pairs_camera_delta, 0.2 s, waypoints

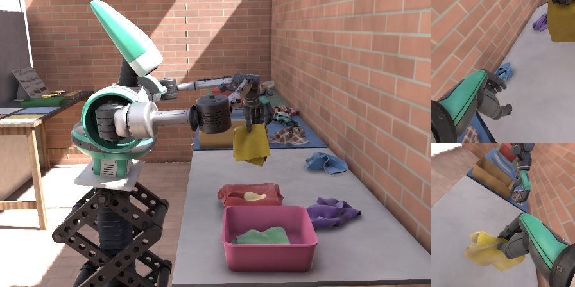R 129 -61 1634, 3 95 30, 20 -30 93, 3, tips 13 32 124, 21 49 125, 3 50 127, -13 47 122, -28 49 110. L 205 -96 1913, 13 97 18, -80 0 59, 40, tips 15 -19 124, 21 -74 126, 4 -74 125, -12 -75 122, -28 -77 109. Base. Camera 600, -2 -96 -27

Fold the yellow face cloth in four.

R: position x=+0 y=+0 z=+0 grip=-3 thumb thumb_x=+7 thumb_y=+38 thumb_z=-18 index index_x=-2 index_y=-22 index_z=-11 middle middle_x=+2 middle_y=-14 middle_z=-8 ring ring_x=+0 ring_y=+0 ring_z=+0 little little_x=+0 little_y=+1 little_z=+0 | L: position x=+0 y=+0 z=+0 grip=-1 thumb thumb_x=+0 thumb_y=+0 thumb_z=+0 index index_x=+0 index_y=+0 index_z=+0 middle middle_x=+0 middle_y=+0 middle_z=+0 ring ring_x=+0 ring_y=+0 ring_z=+0 little little_x=+0 little_y=+0 little_z=+0 | base forward=+0 left=+0 turn_left=+0.0
